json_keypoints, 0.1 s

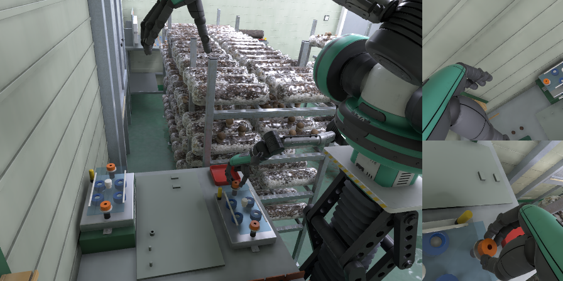R 291 -259 87, 1 1 -100, 72 -69 0, 19, tips 15 29 124, 24 64 125, 6 62 125, -10 43 56, -22 41 51. L 532 -51 606, 0 0 -100, -100 0 0, 96, tips 15 12 123, 21 -106 124, 4 -106 125, -13 -107 122, -28 -104 102. Base. Camera 603 526 720, -22 -85 -48, -97 22 6
{"right": {"points": [290.3, -260.8, 207.5, 277.1, -245.7, 87.5, 305.5, -272.7, 87.4], "thumb": [14.7, 29.0, 123.9], "index": [23.6, 64.0, 125.1], "middle": [5.8, 62.2, 124.6], "ring": [-10.3, 43.1, 55.7], "little": [-21.8, 41.4, 51.0]}, "left": {"points": [532.0, -50.8, 726.3, 473.9, -50.5, 606.3, 589.9, -50.5, 606.3], "thumb": [15.0, 12.0, 123.1], "index": [21.1, -105.7, 124.2], "middle": [4.0, -106.2, 125.3], "ring": [-12.6, -106.9, 121.5], "little": [-28.1, -104.4, 102.2]}, "base": [0.0, 0.0, 0.000]}

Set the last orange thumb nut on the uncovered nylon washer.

{"right": {"points": [290.5, -260.8, 207.2, 284.6, -249.4, 87.3, 298.4, -269.5, 87.1], "thumb": [15.7, 42.5, 120.1], "index": [22.5, 57.8, 123.4], "middle": [5.5, 56.3, 122.2], "ring": [-10.6, 42.6, 55.9], "little": [-21.4, 41.4, 51.2]}, "left": {"points": [533.1, -50.4, 725.8, 475.0, -50.2, 605.9, 591.0, -50.2, 605.8]}, "base": [-0.1, -0.1, 0.000]}
